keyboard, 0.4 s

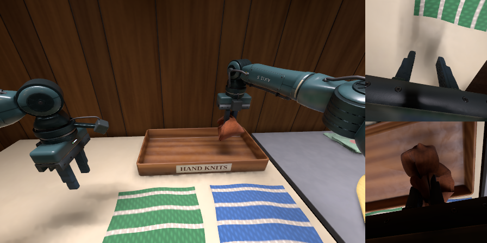R 185 284 516, -1 100 4, 100 0 5, 13. L -263 298 264, 0 100 -1, 6 -1 -100, 40. Base. Camera 1211, 0 47 88, 100 0 0

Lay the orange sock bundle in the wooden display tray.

R> x3 B -2 -28 -0.7
